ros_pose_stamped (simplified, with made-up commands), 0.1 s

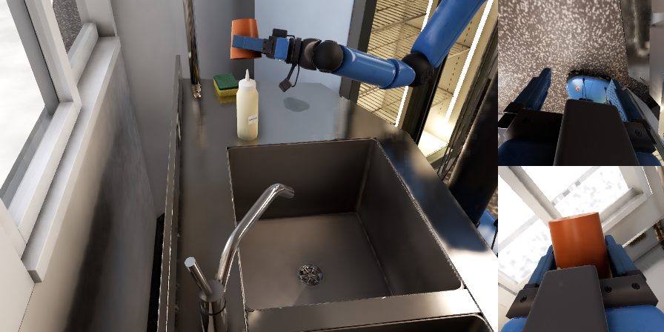R 497 -735 551, 29 -95 10, -84 -30 -45, 75. L 683 215 432, 0 0 -100, 0 -100 0, 94. Camera 1369 -288 961, -69 -33 -64, -43 90 0
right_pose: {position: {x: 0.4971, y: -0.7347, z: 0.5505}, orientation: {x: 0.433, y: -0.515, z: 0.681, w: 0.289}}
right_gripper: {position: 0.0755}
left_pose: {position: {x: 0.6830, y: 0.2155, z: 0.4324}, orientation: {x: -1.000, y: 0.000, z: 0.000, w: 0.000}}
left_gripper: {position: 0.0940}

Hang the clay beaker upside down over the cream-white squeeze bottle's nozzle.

right_pose: {position: {x: 0.5125, y: -0.7236, z: 0.5574}, orientation: {x: 0.478, y: -0.440, z: 0.659, w: 0.380}}
right_gripper: {position: 0.0658}
left_pose: {position: {x: 0.6827, y: 0.2157, z: 0.4326}, orientation: {x: -1.000, y: 0.000, z: 0.000, w: 0.000}}
